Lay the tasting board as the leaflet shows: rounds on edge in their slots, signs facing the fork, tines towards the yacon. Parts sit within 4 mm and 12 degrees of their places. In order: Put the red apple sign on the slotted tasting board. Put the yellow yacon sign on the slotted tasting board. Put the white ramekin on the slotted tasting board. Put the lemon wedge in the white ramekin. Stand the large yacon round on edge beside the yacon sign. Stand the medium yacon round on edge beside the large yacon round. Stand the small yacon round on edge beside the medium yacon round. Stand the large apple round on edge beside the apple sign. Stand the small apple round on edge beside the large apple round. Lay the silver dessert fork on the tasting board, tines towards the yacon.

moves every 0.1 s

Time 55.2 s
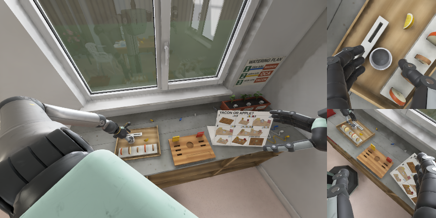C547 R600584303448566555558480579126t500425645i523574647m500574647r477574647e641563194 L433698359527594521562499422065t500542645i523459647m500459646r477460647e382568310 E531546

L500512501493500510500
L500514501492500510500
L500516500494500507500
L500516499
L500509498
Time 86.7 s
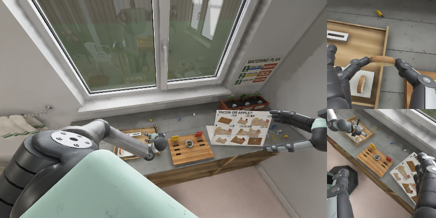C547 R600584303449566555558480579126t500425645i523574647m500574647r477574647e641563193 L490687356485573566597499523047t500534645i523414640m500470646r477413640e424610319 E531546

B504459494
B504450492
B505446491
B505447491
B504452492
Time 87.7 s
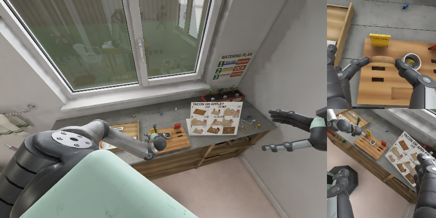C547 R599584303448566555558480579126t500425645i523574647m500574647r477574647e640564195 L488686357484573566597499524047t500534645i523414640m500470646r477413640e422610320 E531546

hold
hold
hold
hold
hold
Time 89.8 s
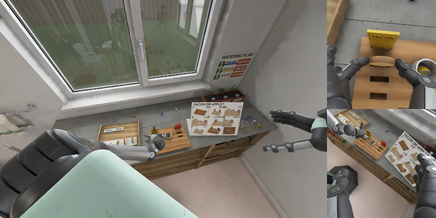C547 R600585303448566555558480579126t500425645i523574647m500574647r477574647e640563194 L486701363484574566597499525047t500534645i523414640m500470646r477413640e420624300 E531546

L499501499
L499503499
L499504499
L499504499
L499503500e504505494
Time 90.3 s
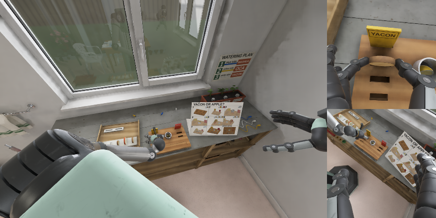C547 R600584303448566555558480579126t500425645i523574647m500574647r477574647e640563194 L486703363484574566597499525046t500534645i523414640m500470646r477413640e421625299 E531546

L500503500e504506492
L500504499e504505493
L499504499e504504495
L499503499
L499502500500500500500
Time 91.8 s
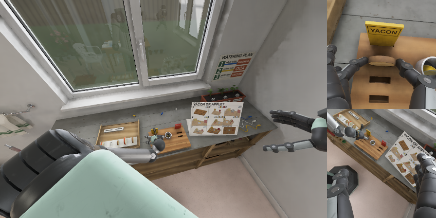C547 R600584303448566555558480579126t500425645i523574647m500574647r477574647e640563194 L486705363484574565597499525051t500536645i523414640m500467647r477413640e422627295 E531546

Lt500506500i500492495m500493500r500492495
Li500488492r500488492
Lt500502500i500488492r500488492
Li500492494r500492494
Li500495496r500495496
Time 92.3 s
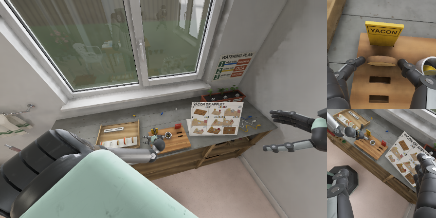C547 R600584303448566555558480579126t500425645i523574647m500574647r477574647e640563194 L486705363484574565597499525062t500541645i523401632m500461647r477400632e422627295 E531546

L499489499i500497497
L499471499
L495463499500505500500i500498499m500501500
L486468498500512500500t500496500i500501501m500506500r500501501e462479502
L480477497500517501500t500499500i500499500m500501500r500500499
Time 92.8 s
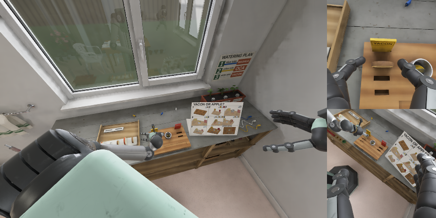C547 R600585303448566555558480579126t500425645i523574647m500574647r477574647e640563194 L483692362489574566599499517061t500540645i523398629m500462647r477398630e412621298 E531546

L479486496500519500500t500498500m500502500
L480494496500519499500
L480498496500519500500r500496496
L481500497500519500500r500496496
L480500497500520500500r500496496e472459510
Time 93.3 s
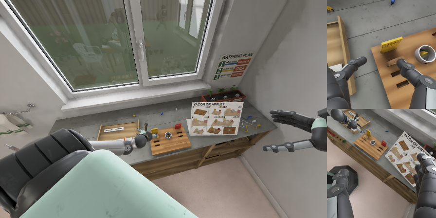C547 R600584303448566555558480579126t500425645i523574647m500574647r477574647e641563194 L472689362513574567598500481058t500539645i523397629m500464647r477401632e391604293 E531546

L480500496499519499500e477457514
L479500496499519499500e482459514
L478500497500519500500e486461514
L479499497500519500500r500496496
L480499498500519500500
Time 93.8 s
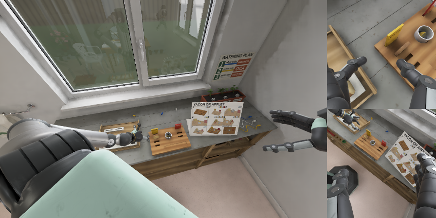C547 R600584303448566555558480579126t500425645i523574647m500574647r477574647e641563194 L462689360536573557585500447057t500539645i523397629m500464647r477402633e381582300 E531546

L480500498500519500500
L480499498500519500500r500496496
L479499497499518500500
L479499498499518500500
L480499498500519499500r500496496
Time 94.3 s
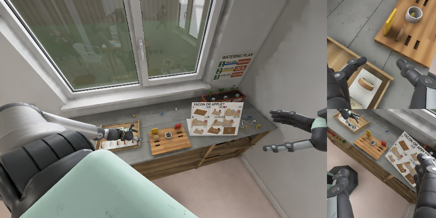C547 R600584303448566555558480579126t500425645i523574647m500574647r477574647e641564194 L451689359554574541561499421057t500539645i523397629m500464647r477402633e380569305 E531546

L480499498500519499500
L480499498500518500500r500494494
L480499499500518500500
L480500499500519500500
L483506499500516500500r500496496
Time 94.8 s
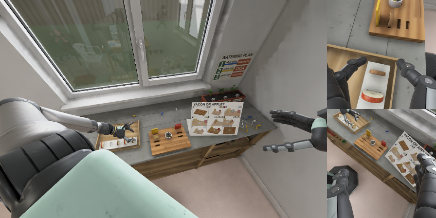C547 R600584303448566555558480579126t500425645i523574647m500574647r477574647e641563194 L440689358565573519529499404057t500539645i523397629m500464647r477401632e380567307 E531546

L488516499500511500500
L493517499500506500500
hold
hold
Lr500496496
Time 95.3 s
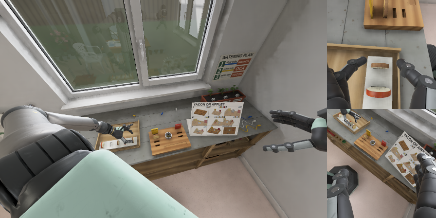C547 R600584303448566555558480579126t500425645i523574647m500574647r477574647e641563194 L437695357567573512519499402057t500539645i523397629m500464647r477402633e382574305 E531546

L500499498
L499507498
L498521499
L497528499r500496496
L498526500501499500500
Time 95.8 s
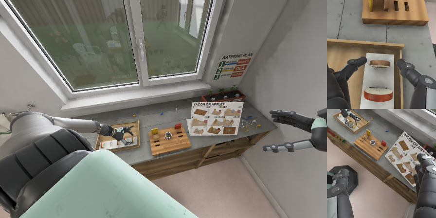C547 R600584303448566555558480579126t500425645i523574647m500574647r477574647e641563194 L436703357567573512519499402057t500539645i523397629m500464647r477402633e384583304 E531546

L499517500
L500507499
Lr500494494
hold
Lt500497500m500504500r500495496
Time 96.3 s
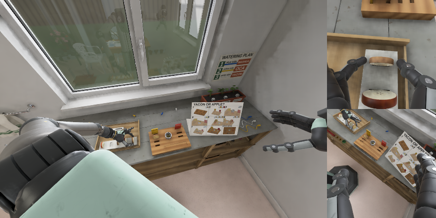C547 R600584303448566555558480579126t500425645i523574647m500574647r477574647e641563194 L436707357567573513520500402057t500539645i523397629m500464647r477401633e385587303 E531546

Lt500493500m500507500
Lt500490500m500510500
Lt500488500m500511500
Lt500497500i500501501m500504499r500501500
Lt500498499i500504504m500507498r500503503
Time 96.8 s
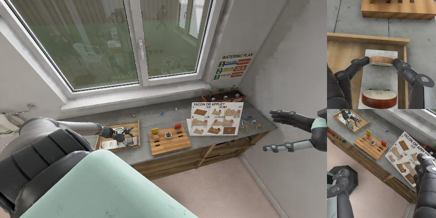C547 R600584303448566555558480579126t500425645i523574647m500574647r477574647e641563194 L436707357567573513520500402043t500531645i523397629m500470647r477398630e385587303 E531546

Li500506505r500506505
Lt500495499i500506505m500509498r500506505
Lt500494499i500505504r500506505
hold
hold
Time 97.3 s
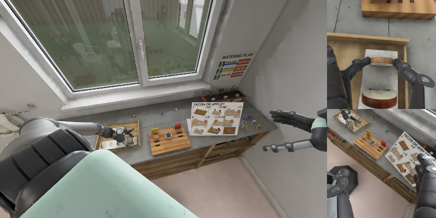C547 R600584303448566555558480579126t500425645i523574647m500574647r477574647e641563194 L436707357567573513520500402041t500531645i523407637m500473646r477406636e385587303 E531546

hold
hold
L501499498
hold
Li500499499m500506499r500501500
hold
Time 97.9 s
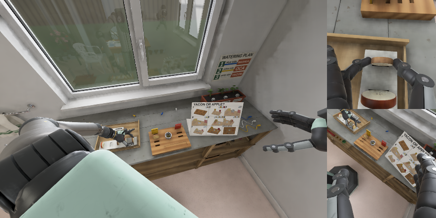C547 R600584303448566555558480579126t500425645i523574647m500574647r477574647e641563194 L437707357567573513520500402039t500531645i523408638m500474646r477406637e385587303 E531546

hold
L501485499500499500500
L504471498500497500500
L512471497500491500500
L519478496500485500500
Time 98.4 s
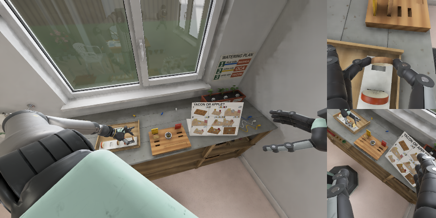C547 R600584303448566555558480579126t500425645i523574647m500574647r477574647e641563194 L440698357565574520529500404039t500530645i523410639m500474646r477411640e381578303 E531546

L522485496500482499500
L523491497500481499500
L522496497500481499500
L521497497501481500500
L521497496501481500500e500509495
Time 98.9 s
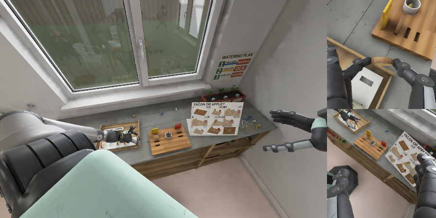C547 R600584303448566555558480579126t500425645i523574647m500574647r477574647e641563194 L451694356554573542562500421039t500530645i523410639m500474646r477411640e379575301 E531546

L521497497500482500500
L522497497500482500500
L522496497501481500500
L521496498501481500500
L521497498500481500500
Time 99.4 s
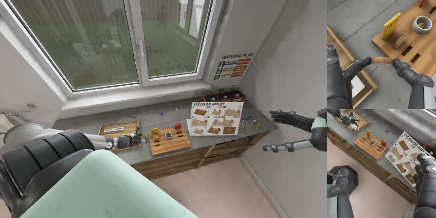C547 R600584303448566555558480579126t500425645i523574647m500574647r477574647e641563194 L462692356536573558585499448039t500530645i523410639m500474646r477411640e381586296 E531546

L522497498500481500500
L522497498501481500500
L521497498501482500500
L521497499501482500500
L520497499501481500500e532541489
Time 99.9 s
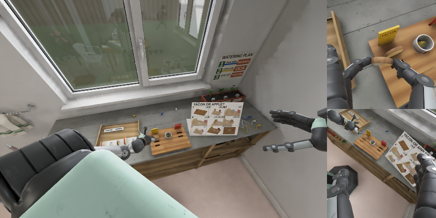C547 R600584303448566555558480579126t500425645i523574647m500574647r477574647e641563194 L474691356513573567598499481038t500530645i523410639m500474646r477411640e390608286 E531546

L520497499500481500500e538539494
L521499500500481500500e545538499
L520502499501481500500e552536505
L519509499501481500500e558532507
L518517500500482500500e558527505
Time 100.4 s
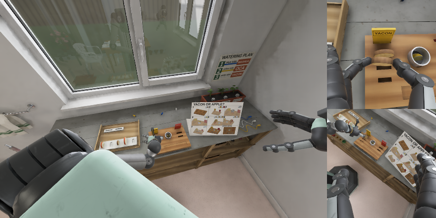C547 R600584303448566555558480579126t500425645i523574647m500574647r477574647e640564194 L486694355490574567599499516038t500530645i523410639m500474646r477411640e415627286 E531546

L512523500500488500500e542518499
L504524500501494501500e522510494
L499515499
hold
L499500500
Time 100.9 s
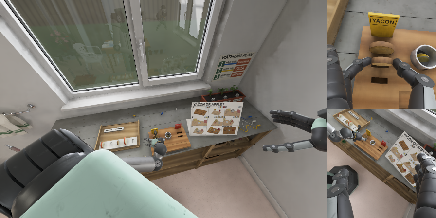C547 R600584303448566555558480579126t500425645i523574647m500574647r477574647e640563194 L488702355484573566597499525038t500530645i523410639m500474646r477411640e427633285 E531546

hold
hold
L499500498499500499500
L498500497498500499500
L497501498
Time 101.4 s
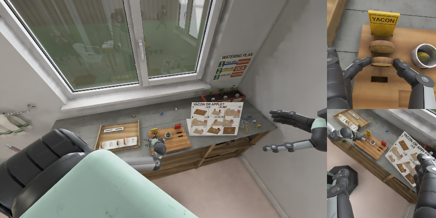C547 R600585303448566555558480579126t500425645i523574647m500574647r477574647e640564194 L488702354484575565597499525038t500530645i523410639m500474646r477411640e426632284 E531546

L498502499
L499503499
L499503500
L499504500
L499504499
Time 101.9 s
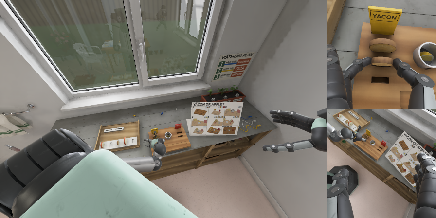C547 R600585303448566555558480579126t500425645i523574647m500574647r477574647e640563194 L487704354484575565597499525038t500530645i523410639m500474646r477411640e426633284 E531546

L499504499
L499504500
L499504500
L499503500
hold
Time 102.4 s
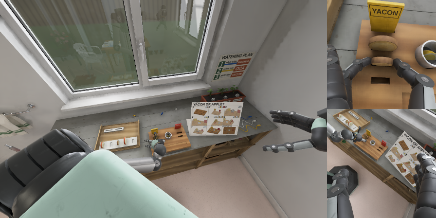C547 R600585303448566555558480579126t500425645i523574647m500574647r477574647e640563194 L487707355484575565597499525038t500530645i523410639m500474646r477411640e427633283 E531546

L499500499
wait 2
Li500497498m500504499r500496497
L499500500t500499500i500499499m500501500r500499499
Lt500501500i500500501m500499500r500499500
hold
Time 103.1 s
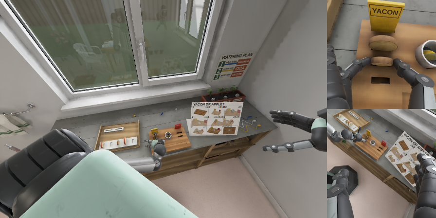C547 R600585303448566555558480579126t500425645i523574647m500574647r477574647e640564194 L487707354484575565597499525040t500530645i523410639m500473646r477413641e427633283 E531546

Lt500501500m500499500
Lt500502500m500499500
Lt500504500m500497500r500501501
Lt500507500i500495497m500493500r500496497
Lt500505500i500494495m500494500r500491494
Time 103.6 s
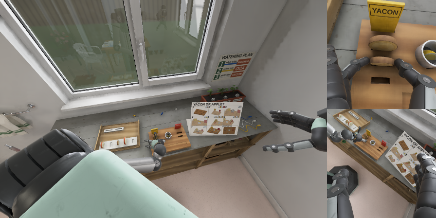C547 R600585303448566555558480579126t500425645i523574647m500574647r477574647e640563194 L487707354484575565597499525049t500535645i523409639m500468647r477410639e427633282 E531546

Lt500502500i500494495
L499496499t500498500i500489491m500501500r500489491
L499481499i500492493m500504500r500493494e494496509
L496465500500502500500t500496500i500499499m500507499r500501500e487492515
L485464499500508500500t500498500i500497498m500501500r500498498e467484510
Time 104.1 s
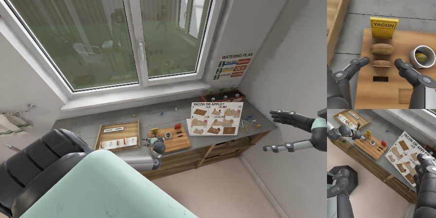C547 R600584303448566555558480579126t500425645i523574647m500574647r477574647e640563194 L486696355487575565598499521046t500534645i523400631m500470646r477401632e424631286 E531546

L474471498500514500500t500497500i500499499m500504500r500499499
L468482498500517500500t500499500i500497498m500498500r500496497
L466492498500519500500m500498500
L467498497500520500500
L468500497500520499500e453448506
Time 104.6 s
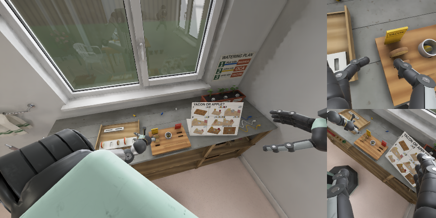C547 R600584303448566555558480579126t500425645i523574647m500574647r477574647e641564194 L469690354508574567599500489046t500533645i523397629m500469646r477397629e394612283 E531546

L468501497500520499500e461445515
L467501497500519499500
L466500498499519500500
L466499498499519500500
L466500498500519500500
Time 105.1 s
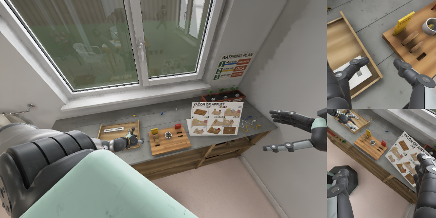C547 R600584303448566555558480579126t500425645i523574647m500574647r477574647e641564194 L451690353531574559589499454047t500533645i523397629m500469646r477397629e378583293 E531546

L466500498500519500500
L467499499500519499500
L468499499500519499500
L467500499500518500500
L467500499500518500500
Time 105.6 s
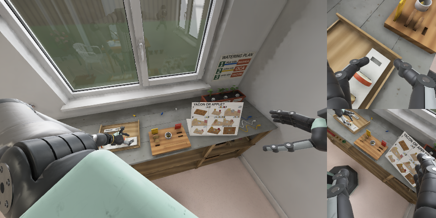C547 R600584303448566555558480579126t500425645i523574647m500574647r477574647e641564194 L433691352551574545567499426047t500533645i523397629m500469646r477397629e378565304 E531546

L466499499500519500500
L467499500500519500500
L466499500501519499500
L467499499500518499500
L467499499500518500500
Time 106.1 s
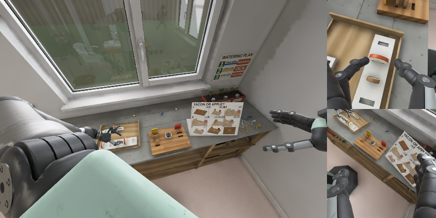C547 R600584303448566555558480579126t500425645i523574647m500574647r477574647e641563194 L415691352564573524536499407047t500533645i523397629m500469646r477397629e379564305 E531546

L469501500500517500500
L476510500500513500500
L485518500500508500500
L494513499
L500503499
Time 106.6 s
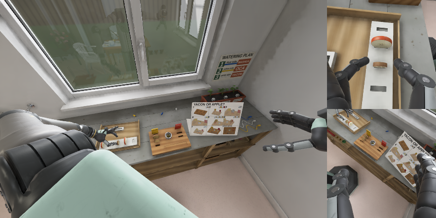C547 R600584303448566555558480579126t500425645i523574647m500574647r477574647e641563194 L407696352567573513520499402047t500533645i523397629m500469646r477397629e379575301 E531546

hold
hold
L499511499501500500500
L498524500502500501500
L499525499
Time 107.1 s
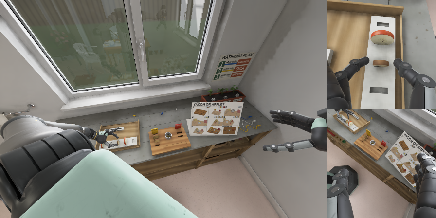C547 R600584303448566555558480579126t500425645i523574647m500574647r477574647e641563194 L406703352567573513520500402047t500533645i523397629m500469646r477397629e381581300 E531546

L499519499
L500511499
hold
L500499499500500500500
Lt500499500m500501500
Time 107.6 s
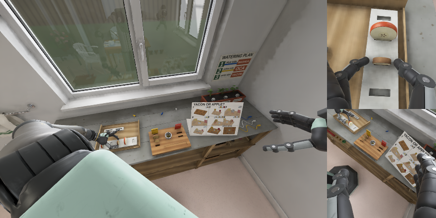C547 R600584303448566555558480579126t500425645i523574647m500574647r477574647e641563194 L406708352567573513519500402047t500533645i523397629m500469646r477397629e383587300 E531546

Lt500495500m500505500
Lt500492500m500508500
Lt500489500m500511500
Lt500499500m500501500
Lt500496499i500502502m500506499r500502502
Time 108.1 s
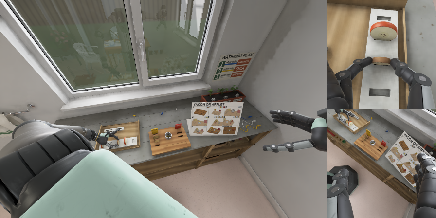C547 R600584303448566555558480579126t500425645i523574647m500574647r477574647e641563194 L406708352567573513519500402034t500527645i523397629m500475647r477397629e383587300 E531546

Lt500497499i500505504m500506498r500505504
Lt500495499i500506505m500507498r500506505
Li500506505r500506505
Li500506505r500506505
Lr500506505
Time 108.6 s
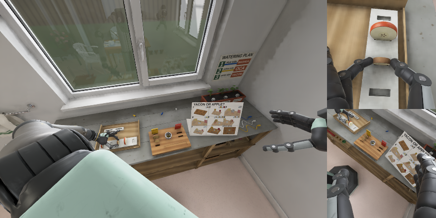C547 R600584303448566555558480579126t500425645i523574647m500574647r477574647e641563194 L406708352567573513519500402031t500526645i523405636m500477646r477405636e383587300 E531546

L501496499t500496499i500502502m500506499r500503502
L501485498
L503473498500499500500
L510464498500495501500e488454508
L520461496500491500500e494446517
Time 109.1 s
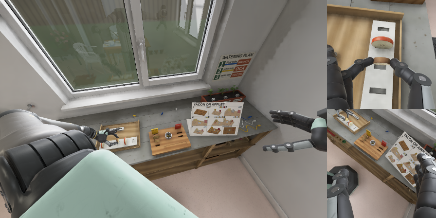C547 R600584303448566555558480579126t500425645i523574647m500574647r477574647e641564194 L409696352565574517525500403030t500525645i523408638m500477646r477411640e379574301 E531546

L529469494500486499500
L533482495500483499500
L533490496500482499500
L533496495500482499500
L533500494501482499500
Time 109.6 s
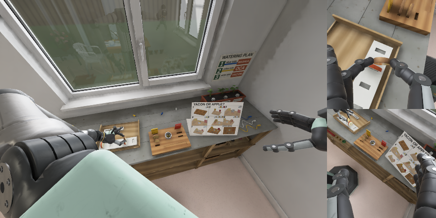C547 R600584303448566555558480579126t500425645i523574647m500574647r477574647e641563194 L426688350557574536554499416030t500525645i523408638m500478646r477411640e380559308 E531546

L532501495501482500500
L532501496500482500500
L533501496500483500500
L533501496500483500500
L532501496500482500500
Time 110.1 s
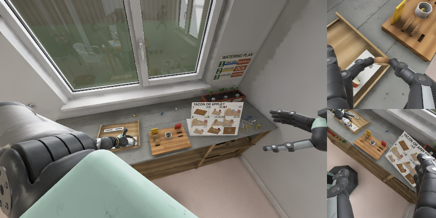C547 R600584303448566555558480579126t500425645i523574647m500574647r477574647e641563194 L444689349541574553579499439029t500525645i523408638m500478646r477411640e378567303 E531546

L533502496501482500500
L533501497501482500500
L532501497500482500500
L532501497500482500500e514551474
L533501497501482500500e522556474
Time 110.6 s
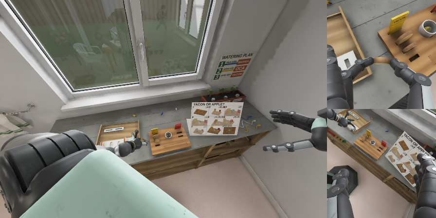C547 R600584303448566555558480579126t500425645i523574647m500574647r477574647e641564194 L462691348521574565595499470029t500525645i523408638m500478646r477411640e380592289 E531546

L533501498501482500500e530558474
L531502498500482500500e539558476
L531502498501482500500e549556481
L532502497501481500500e559553488
L531503497500481500500e567548493
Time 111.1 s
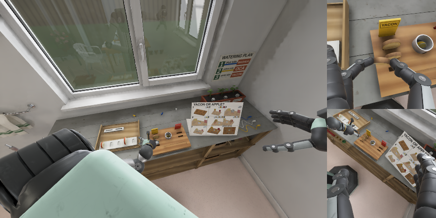C547 R600584303448566555558480579126t500425645i523574647m500574647r477574647e641564194 L478692347500574568600499501029t500525645i523408638m500478646r477411640e404622278 E531546

L530508498500482500500e571541492
L528514499501483500500e572534484
L518520499501488501500e553521479
L507523498e527509485
L500515499501498500500
